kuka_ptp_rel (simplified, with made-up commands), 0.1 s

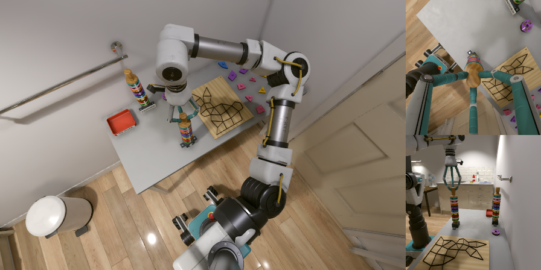R joints 132 53 -95 104 -65 105 -50, 463 -195 1062, 0 1 -100, 24 -97 -1, 24, tips 0 -18 199, 16 9 199, -16 9 198. Torso joints 224. Camera 163 -43 1720, 27 -23 -93, -64 -77 0

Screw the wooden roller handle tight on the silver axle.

PTP_REL {A1 1.02, A2 -0.04, A3 -1.32, A4 0.02, A5 0.42, A6 -0.59, A7 11.64}
GRIP(8.6)
